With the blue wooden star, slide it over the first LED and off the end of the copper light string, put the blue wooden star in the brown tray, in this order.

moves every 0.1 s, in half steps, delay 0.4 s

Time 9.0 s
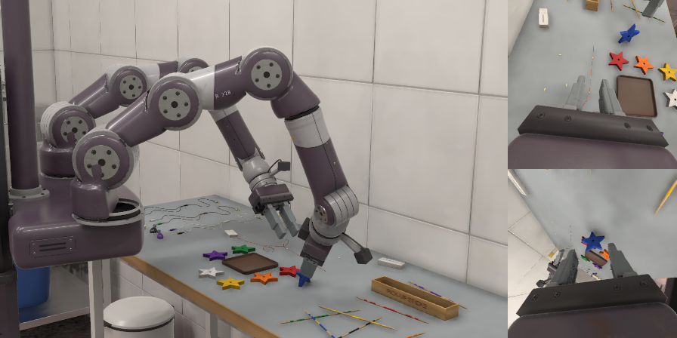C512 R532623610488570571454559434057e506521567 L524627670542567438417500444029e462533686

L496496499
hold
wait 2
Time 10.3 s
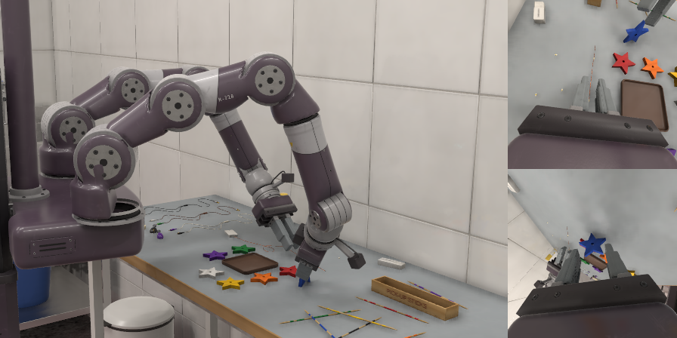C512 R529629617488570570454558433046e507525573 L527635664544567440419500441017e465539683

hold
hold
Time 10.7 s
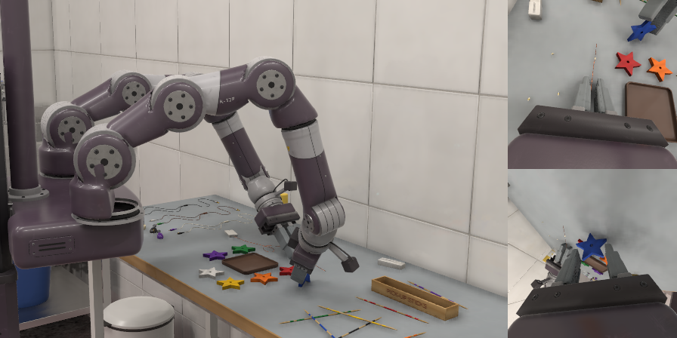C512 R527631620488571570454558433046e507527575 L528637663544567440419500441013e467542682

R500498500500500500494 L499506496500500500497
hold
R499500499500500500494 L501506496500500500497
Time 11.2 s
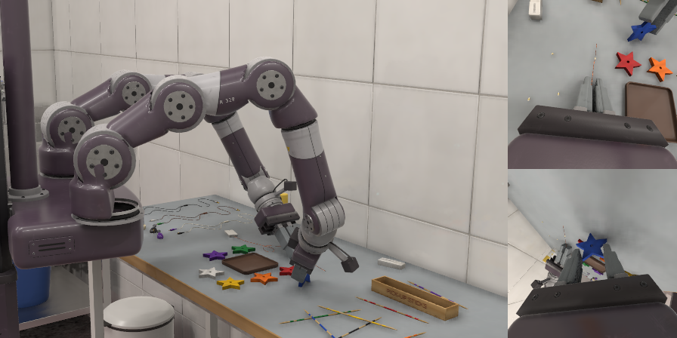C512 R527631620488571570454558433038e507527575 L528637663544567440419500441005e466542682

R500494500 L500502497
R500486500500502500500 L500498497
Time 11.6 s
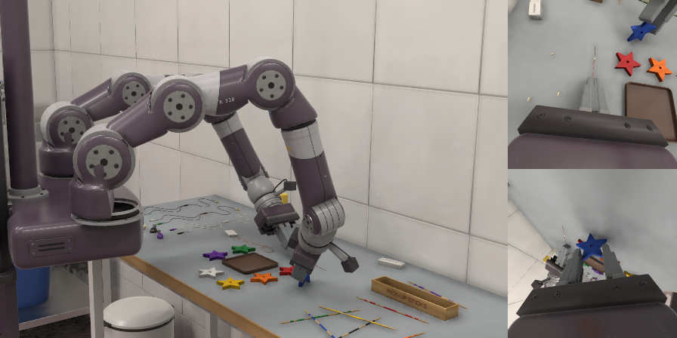C512 R527631620488571570454558433037e507527575 L528637663544567440419500441000e467542682

R516474513501524499500 L494470503
R530486524501528501500 L494470503
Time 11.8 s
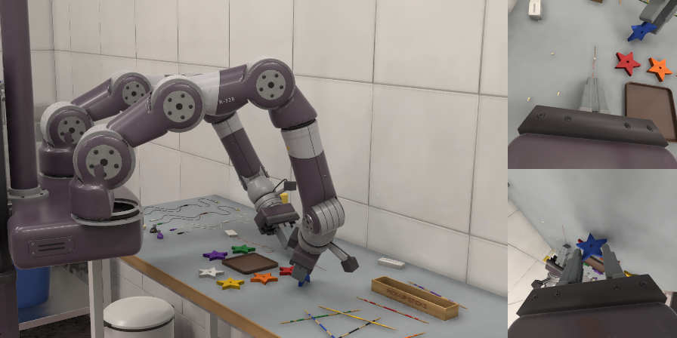C512 R527630620488571570453558433037e507526575 L528637663544567440419500441000e466541682

R547498538501528501500 L496472504
R557506548501524499500 L496474504
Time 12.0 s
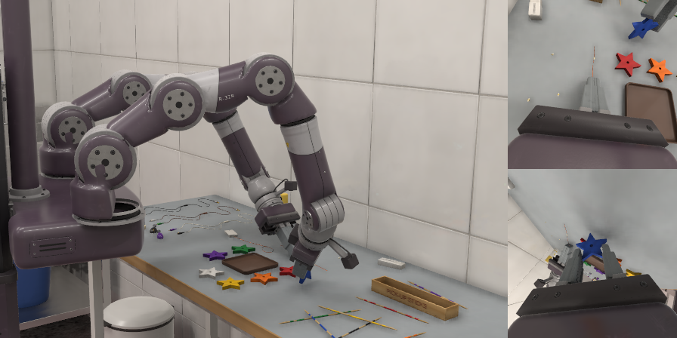C512 R528627620492571570450558436037e505522575 L529636663544567440419500441000e466540682

R554508548500518497500 L497476503
R544506541500512497500 L496478501
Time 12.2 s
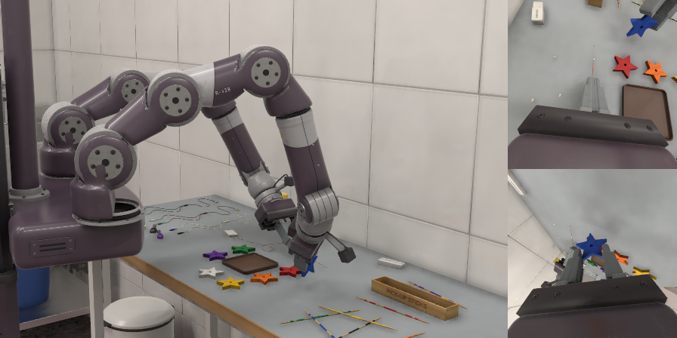C512 R530625622499570571444558441037e504521576 L528633663544567440419500441000e465537682

R530502529 L494484500
R517500517 L497490500
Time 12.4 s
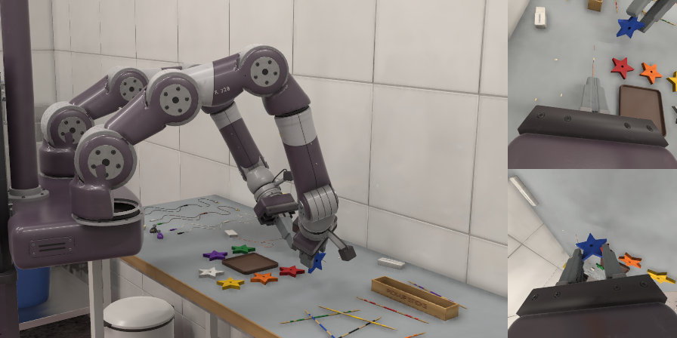C512 R536626627505570571438558447037e504523580 L528630664544567440420500441000e464534682

R507500507
hold
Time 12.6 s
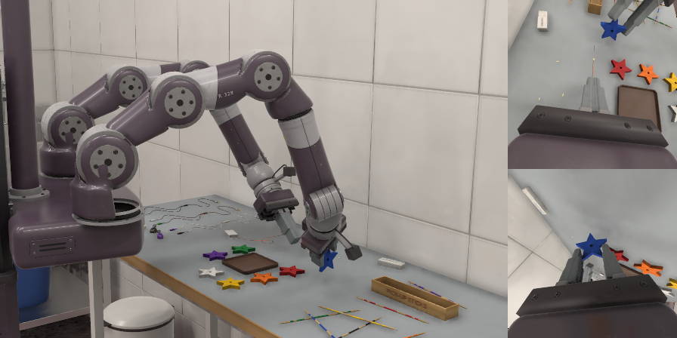C512 R542627632510570571435558451037e505525583 L528628664544567440420500441000e464532682

hold
hold
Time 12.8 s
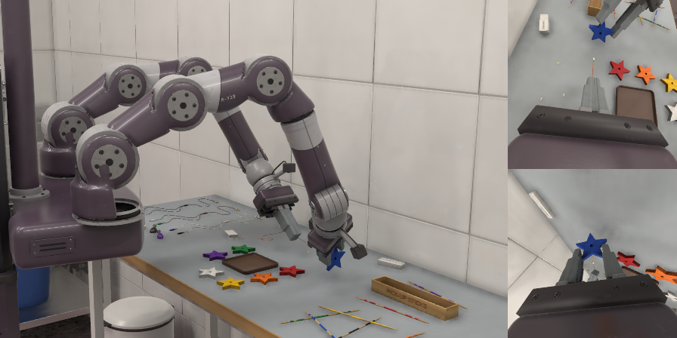C512 R545627635511570570435559452037e505526584 L527626664544567440419500441000e463532682

hold
hold
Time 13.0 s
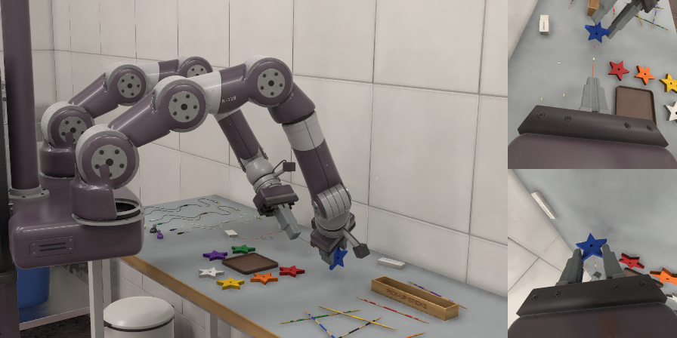C512 R546627635511570570435559452037e506527584 L528626664544567440419500441000e463532682

hold
hold
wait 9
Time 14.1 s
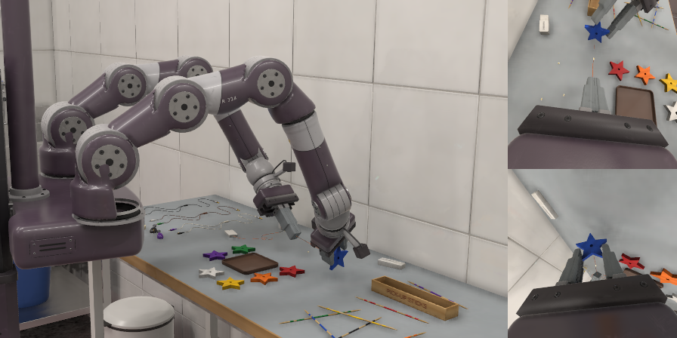C512 R546627635511570570435559452037e506527584 L528626664544567440419500441000e463532682

hold
hold
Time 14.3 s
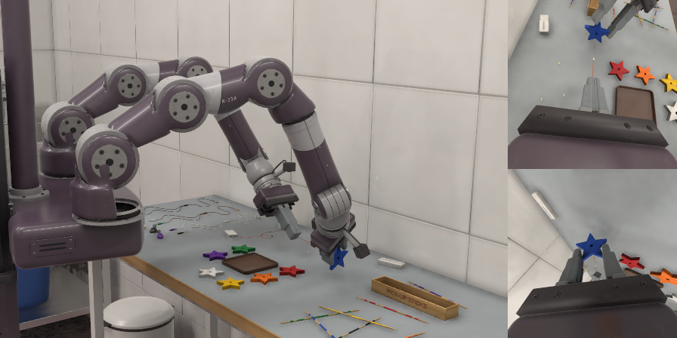C512 R546627635511570570435559452037e506527584 L528626664544567440419500441000e463532682

R493498507503500503500
R489498514506498506500
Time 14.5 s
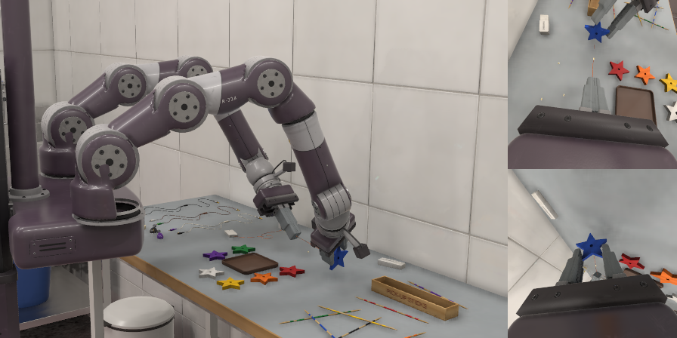C512 R546627635511570570435559452037e506527584 L528626664544567440419500441000e463532682

R483500523511494508500
R480498528516492510500
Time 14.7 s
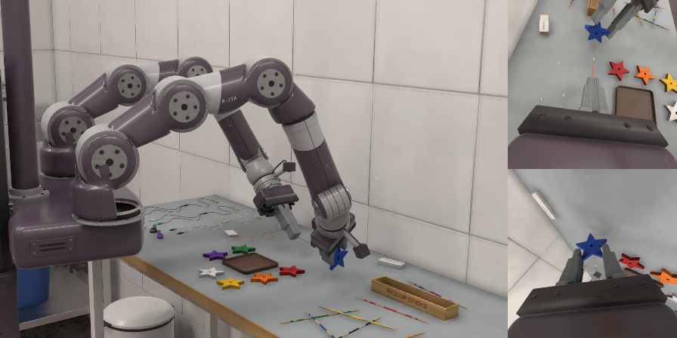C512 R546627635511570570435559452037e506527584 L528626664544567440419500441000e463532682

R482496524513494507500
R486496517
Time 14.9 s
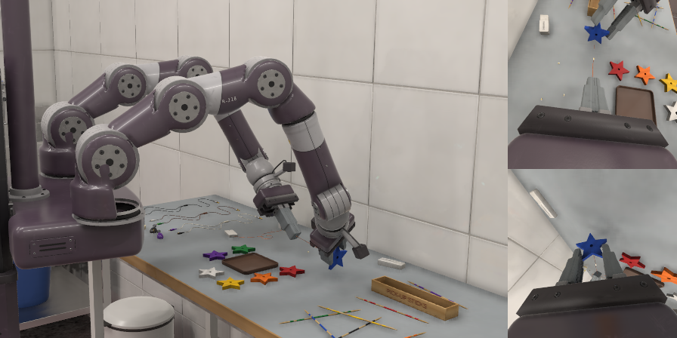C512 R545627637509569572434558453037e506527585 L527626664544567440419500441000e463532682

R486496514
R486496514
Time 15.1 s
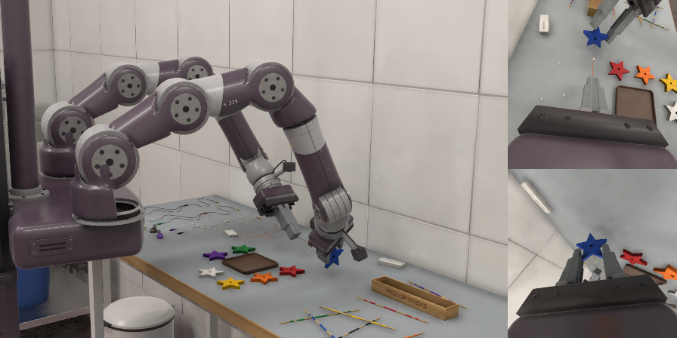C512 R543628640505565576433558454037e507530586 L527626664544567440419500441000e463532682

R483496517501500501500
R482494519
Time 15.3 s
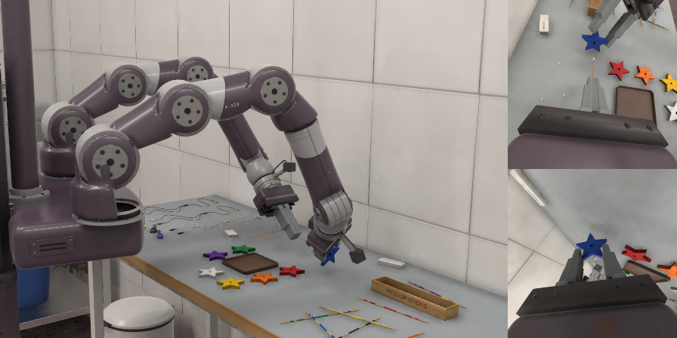C512 R542627642503563577433559455037e507531586 L528626664544567440419500441000e463532682

R479492521
R475492526
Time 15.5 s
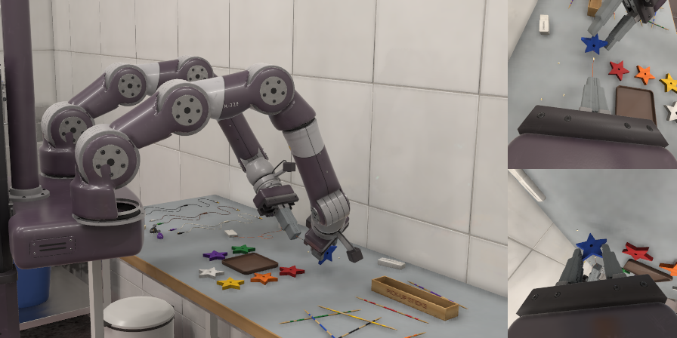C512 R540627644503563577433559455037e506530588 L527626664544567440419500441000e463532682

R473494527
R476494527
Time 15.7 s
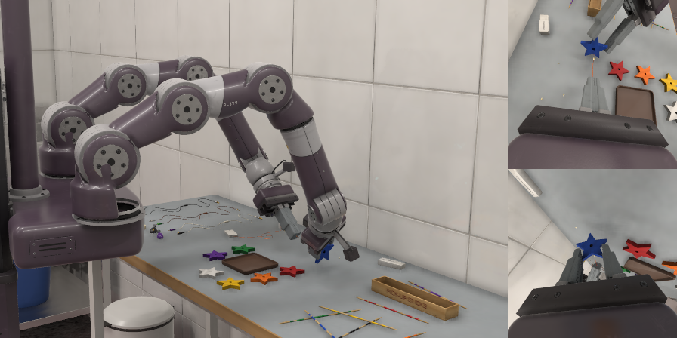C512 R538627646503563578433559455037e505530589 L528626664544567440419500441000e463532682

R478494526
R479494521
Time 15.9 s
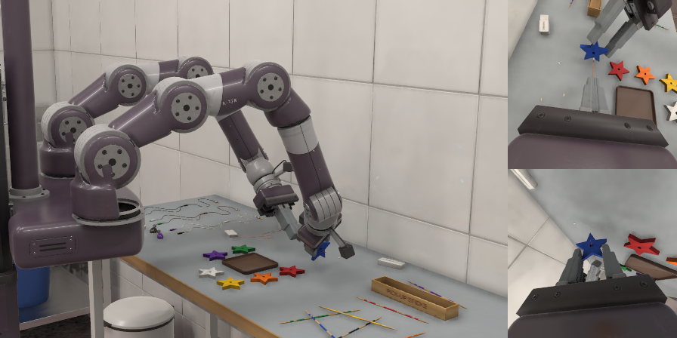C512 R536626649503563578433559455037e504528591 L528626664544567440419500441000e463532682

R483494517
R489494511
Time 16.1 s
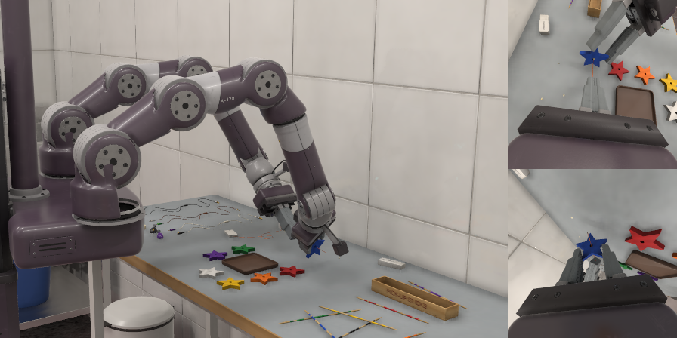C512 R533626652503563578433559455037e502528594 L527626664544567440419500441000e463532682

hold
R497498500
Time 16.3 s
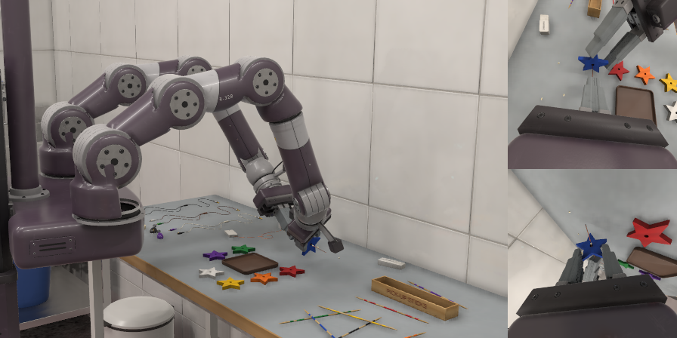C512 R531625655503563578433559455037e501527596 L527626664544567440419500441000e463532682

hold
hold
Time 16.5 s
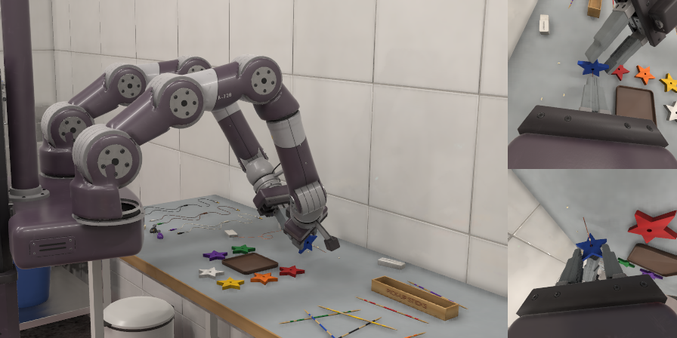C512 R530625656503563578433559455037e500526597 L527626664544567440419500441000e463532682

R503500494
R507500487
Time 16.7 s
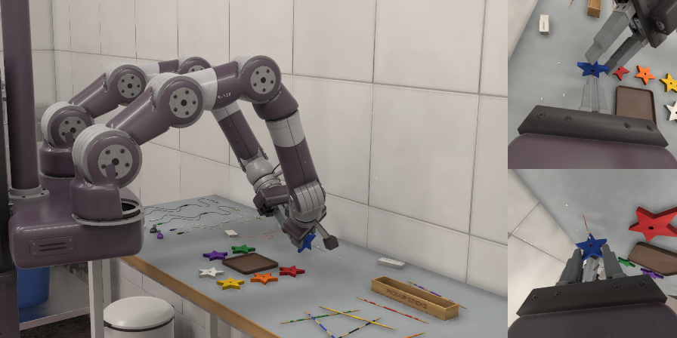C512 R530625656503563578433559455037e500526597 L527626664544567440419500441000e463532682

R514500480
R520502474
R522504469
